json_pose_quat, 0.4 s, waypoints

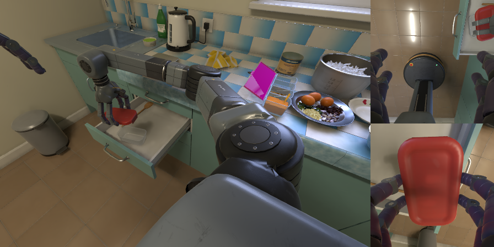R 682 -383 216, -8 -3 -100, -29 96 0, 91, tips 22 -56 176, 22 54 176, -22 54 176, -22 -56 176. L 609 -98 568, 0 0 -100, 0 -100 0, 151, tips 22 88 176, 22 -88 176, -22 -88 176, -22 88 176. Camera 94 -69 747, 38 -59 -71, -84 -54 0
{"right": {"position": [0.682, -0.383, 0.216], "rotation": [0.043, 0.147, -0.988, 0.008], "gripper": 0.091, "thumb": [0.022, -0.056, 0.176], "index": [0.022, 0.054, 0.176], "middle": [-0.022, 0.054, 0.176], "ring": [-0.022, -0.056, 0.176]}, "left": {"position": [0.609, -0.098, 0.568], "rotation": [0.000, -1.000, 0.000, 0.000], "gripper": 0.151, "thumb": [0.022, 0.088, 0.176], "index": [0.022, -0.088, 0.176], "middle": [-0.022, -0.088, 0.176], "ring": [-0.022, 0.088, 0.176]}}

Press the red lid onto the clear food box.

{"right": {"position": [0.681, -0.398, 0.130], "rotation": [0.041, 0.147, -0.988, 0.008], "gripper": 0.076, "thumb": [0.022, -0.032, 0.173], "index": [0.022, 0.016, 0.169], "middle": [-0.022, 0.019, 0.170], "ring": [-0.022, -0.018, 0.170]}}
